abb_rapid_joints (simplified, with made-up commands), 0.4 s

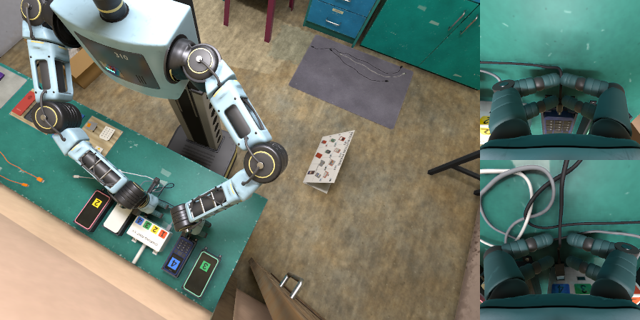R joints 61 -12 -99 54 68 -71 -14, 418 109 805, 0 0 -100, 9 100 0, 16, tips 19 -16 109, 19 16 109, -19 16 109, -19 -16 109. L joints 72 60 -109 101 71 -57 -44, 423 292 819, 3 0 -100, 3 100 0, 0, tips 19 7 109, 19 -7 109, -19 -9 109, -19 10 110. Torso joints 775. Base. Camera 424 477 1774, -30 -13 -95, -38 93 -1
T_ROB_R: MoveAbsJ [61.1,-11.7,-99.2,53.5,67.8,-71.4,-13.8], v10, fine, tool0;
T_ROB_R: g_MoveTo 15.8;
T_ROB_R: Set_thumb [18.6,-15.9,109.2];
T_ROB_R: Set_index [18.6,16.1,109.2];
T_ROB_R: Set_middle [-18.6,16.3,109.0];
T_ROB_R: Set_ring [-18.6,-16.3,108.9];
T_ROB_L: MoveAbsJ [72.2,60.0,-108.7,100.7,71.1,-57.4,-43.7], v10, fine, tool0;
T_ROB_L: g_MoveTo 0.0;
T_ROB_L: Set_thumb [18.6,6.5,109.2];
T_ROB_L: Set_index [18.6,-7.0,108.8];
T_ROB_L: Set_middle [-18.6,-9.0,109.0];
T_ROB_L: Set_ring [-18.6,9.9,109.5];
Set_torso [774.8];
Set_base [0.0,0.0,0.0];

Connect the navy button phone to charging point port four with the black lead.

T_ROB_R: MoveAbsJ [61.0,-11.8,-99.2,53.2,67.8,-71.4,-13.9], v10, fine, tool0;
T_ROB_R: g_MoveTo 6.8;
T_ROB_R: Set_thumb [18.6,-10.9,109.2];
T_ROB_R: Set_index [18.6,11.1,109.2];
T_ROB_R: Set_middle [-18.6,11.3,109.0];
T_ROB_R: Set_ring [-18.6,-11.3,108.9];
T_ROB_L: MoveAbsJ [72.2,59.9,-108.7,100.5,71.2,-57.5,-43.8], v10, fine, tool0;
T_ROB_L: Set_thumb [18.6,4.3,108.1];
T_ROB_L: Set_index [18.6,-4.0,106.8];
T_ROB_L: Set_middle [-18.6,-6.0,107.1];
T_ROB_L: Set_ring [-18.6,5.8,106.7];
Set_base [0.1,0.0,0.0];
